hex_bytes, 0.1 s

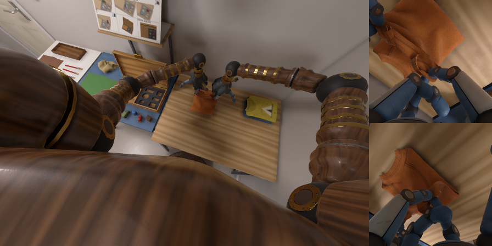R 242 812 535, -10 99 3, -32 0 -95, 1, tips 0 -8 178, 140 0 161, 0 12 179, 26 0 113. L 104 815 580, 8 100 -3, -32 -1 -95, 0, tips 0 7 177, -26 0 114, 0 -13 180, -141 0 161. Base. Head 18 69. Camera 933, 0 93 36, 100 0 0

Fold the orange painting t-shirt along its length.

8097A984D800800800FFF8008008008008008008008008008008008007F77AB84C800800800FFF800800800800800800800800800800800800800800800800800
